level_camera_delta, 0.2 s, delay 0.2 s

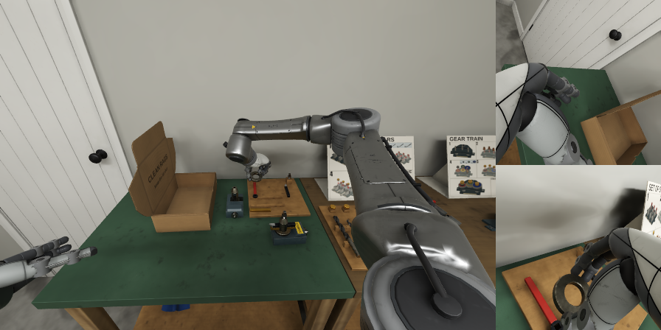R 36 431 691, -6 96 27, 81 -11 57, 50, tips 13 17 134, 26 83 135, 6 84 135, -11 47 60. L -340 315 238, 46 29 84, 86 -37 -34, 104, tips 9 10 133, 25 -112 135, 6 -113 135, -11 -113 131. Base. Camera 573, 0 48 87, 100 0 0

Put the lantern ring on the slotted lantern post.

R424507469476484492485t500514498i499494499m501493498r500499500 L499500500 B500500500
